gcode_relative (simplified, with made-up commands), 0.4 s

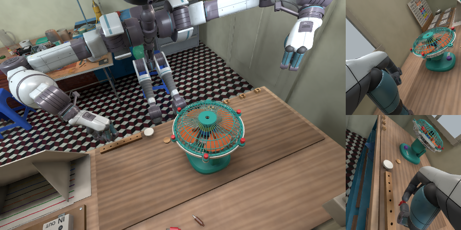R 632 -372 879, 15 -6 -99, 51 86 2, 0, tips 24 43 133, 27 69 136, 9 55 79. L 782 319 1062, 12 -12 -99, -70 70 -17, 44, tips 22 13 152, 30 -52 79, 7 -50 80. Base. Camera 1143 -180 1454, -67 14 -73, 35 93 -13

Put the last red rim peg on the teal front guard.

T1 G91 G1 X7.8 Y84.1 Z44.2 A-0.3 B1.0 C-0.1 S0.1
T2 G91 G1 X0.0 Y0.0 Z0.0 A0.0 B0.0 C0.0 S43.8
